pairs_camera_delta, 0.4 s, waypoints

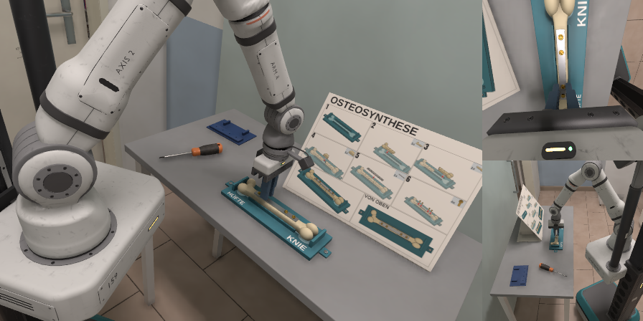R 68 84 860, -12 82 55, -65 35 -67, 12. Base. Camera 596, 12 -82 -56

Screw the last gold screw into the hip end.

position x=+1 y=+0 z=+0 rotation rx=+7.1 ry=-46.5 rz=-31.0 | base forward=+0 left=+0 turn_left=+0.0
